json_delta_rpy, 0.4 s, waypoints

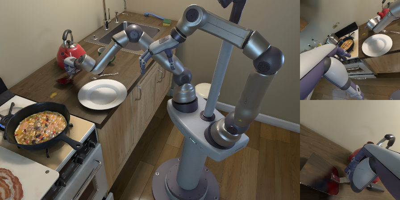R 575 -629 27, 11 -39 -91, 24 -88 40, 0, tips 24 49 88, 22 52 137, 6 36 98, -11 31 88. L 318 -40 324, 0 0 -100, -89 47 0, 106, tips 17 12 136, 28 -115 137, 5 -116 138, -18 -116 134. Camera 778 627 840, -41 -64 -65, -86 51 4

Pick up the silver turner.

{"right": {"position": {"x": -0.5, "y": -0.7, "z": -10.4}, "thumb": {"thumb_x": 0.3, "thumb_y": 0.6, "thumb_z": 0.7}, "index": {"index_x": 0.4, "index_y": -0.1, "index_z": -0.4}, "middle": {"middle_x": 0.0, "middle_y": 0.0, "middle_z": 0.1}, "ring": {"ring_x": -0.1, "ring_y": -0.1, "ring_z": -0.1}}, "left": {"position": {"x": 0.0, "y": -0.1, "z": 0.1}}}
